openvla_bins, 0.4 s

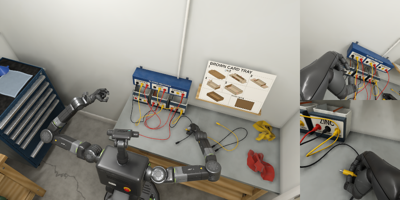R 307 248 1806, -45 36 82, 38 -75 54, 2, tips 18 34 106, 19 57 107, 6 43 73, -10 40 65, -22 39 59. L -284 -24 1546, 91 23 34, 2 81 -59, 10, tips 17 -29 106, 18 -65 108, 6 -43 74, -10 -40 66, -21 -39 59. Base. Camera 1602, -1 -59 -81

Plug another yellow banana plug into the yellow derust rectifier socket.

129 121 119 128 128 128 0 129 132 126 129 125 127 128 128 126 128 128 127 128 128 126 128 128 128 128 128 128 25 128 128 128 128 128 128 128 128 128 128 128 128 128 128 128 128 128 128
